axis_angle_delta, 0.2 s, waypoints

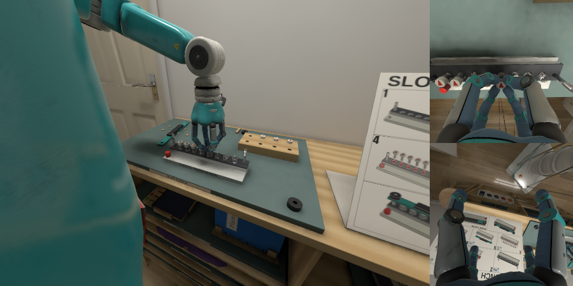R 383 -168 317, 0 0 -100, 0 100 0, 126, tips 0 -73 123, 72 0 123, 0 72 123, -72 0 123. L 317 371 78, 1 0 -100, 96 -27 1, 11, tips 0 12 123, 13 0 122, 0 -13 122, -12 0 122. Base. Head 55 28. Camera 128 75 275, 51 72 -47, 82 -57 0

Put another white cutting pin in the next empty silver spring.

right position: 0.0 -0.1 0.0; rotation: -0.69 -0.66 0.30 0.2
left position: 0.1 0.0 -0.4; gripper: 0.0; thumb: 0.0 -0.5 -0.3; index: -0.7 0.0 -0.4; middle: -0.2 0.9 -0.4; ring: 0.8 0.0 -0.4
base: 0.0 0.0 0.0
head: -0.1 0.0
